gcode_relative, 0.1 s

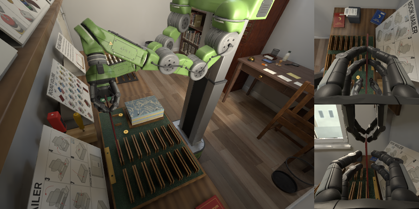R 646 244 295, 1 100 0, 100 -1 0, 20, tips 19 -18 146, 18 18 146, -18 18 146, -18 -18 147. L 645 325 349, 0 62 -79, 100 0 -1, 0, tips 18 6 146, 18 -7 146, -18 -7 147, -18 10 146. Base. Camera 655 717 695, -33 -67 -66, -91 40 5

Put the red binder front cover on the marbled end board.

T1 G91 G1 X0.0 Y0.0 Z0.0 A0.0 B0.0 C0.0 S11.8
T1 M100 (index) 0.0 -1.0 0.0
T1 M100 (middle) 0.0 -1.0 0.0
